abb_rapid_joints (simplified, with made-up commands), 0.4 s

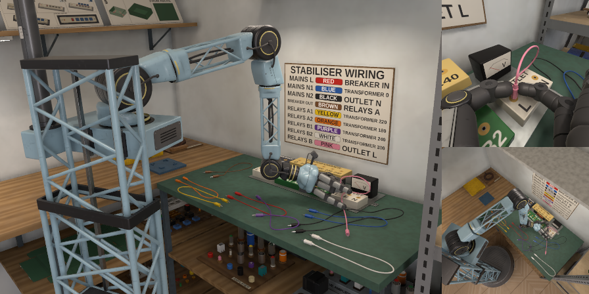R joints 31 75 0 105 40 -74 90, 603 -532 900, 30 -91 -28, -95 -32 0, 5, tips 0 -16 156, 30 118 163, 0 12 159, -30 118 163. Torso joints 706. Camera -857 -792 1505, 85 45 -29, 45 -89 -5
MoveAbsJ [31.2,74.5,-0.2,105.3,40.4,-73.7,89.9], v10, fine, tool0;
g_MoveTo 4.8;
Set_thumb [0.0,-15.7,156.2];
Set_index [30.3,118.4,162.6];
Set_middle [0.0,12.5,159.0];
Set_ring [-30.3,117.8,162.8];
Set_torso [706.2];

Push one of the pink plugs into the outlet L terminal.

MoveAbsJ [31.2,75.1,-0.2,104.8,40.3,-73.7,90.0], v10, fine, tool0;
g_MoveTo 0.0;
Set_thumb [0.0,-2.6,148.8];
Set_index [30.3,105.9,171.3];
Set_middle [0.0,-10.0,144.3];
Set_ring [-30.3,104.9,171.5];
